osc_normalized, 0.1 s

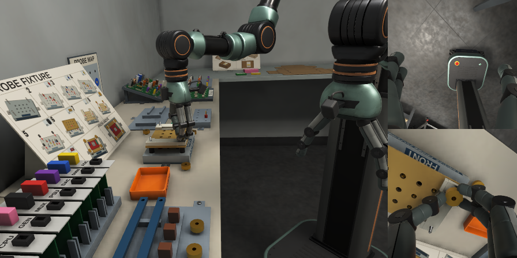R 559 -208 83, 0 1 -100, 18 98 1, 14, tips 0 -16 144, 12 15 146, -12 15 146. L 484 183 114, 0 0 -100, 0 -100 0, 126, tips 0 75 145, 12 -74 147, -12 -74 147. Base. Camera 941 367 348, -56 -75 -35, -79 61 -5

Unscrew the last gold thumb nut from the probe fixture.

[-0.002, 0.004, 0.000, -0.002, 0.002, 0.336, 1.00, 0.000, 0.000, 0.000, 0.000, 0.000, 0.000, 0.000, 0.000, 0.000, 0.000, 0.000, 0.000, 0.000, 0.000, 0.000, -1.00, 0.000, 0.000, 0.000, 0.000, 0.000, 0.000, 0.000, 0.000, 0.000, 0.000, 0.000, 0.000]
